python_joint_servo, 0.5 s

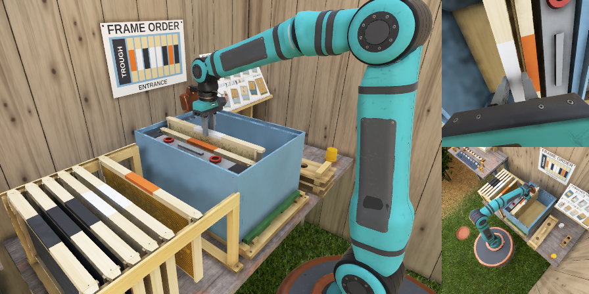R joints 12 4 106 0 70 -5, 666 -133 314, 0 0 -100, 13 99 0, 27. Base. Camera 95 644 716, 50 -75 -44, -83 -55 -1
arm.servo_j([0.217, 0.066, 1.844, 0.001, 1.229, -0.083])
arm.gripper.move(0.027)
base.move(0.000, 0.000, 0.000)

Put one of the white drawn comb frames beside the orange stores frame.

arm.servo_j([0.212, 0.082, 1.892, 0.001, 1.168, -0.078])
arm.gripper.move(0.016)
